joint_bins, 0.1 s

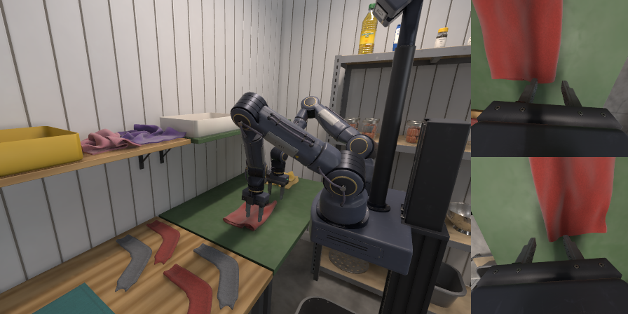R joints 10 55 26 112 -74 44 -17, 416 -104 79, 4 0 -100, 100 0 4, 56. L joints 9 53 20 115 -74 38 -17, 407 131 68, 4 0 -100, -100 -1 -4, 49. Torso joints 590. Base. Camera -37 904 585, 56 -79 -27, -82 -58 1

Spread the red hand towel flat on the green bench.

127 130 124 129 119 124 136 120 127 130 126 131 115 125 140 106 128 128 128 128
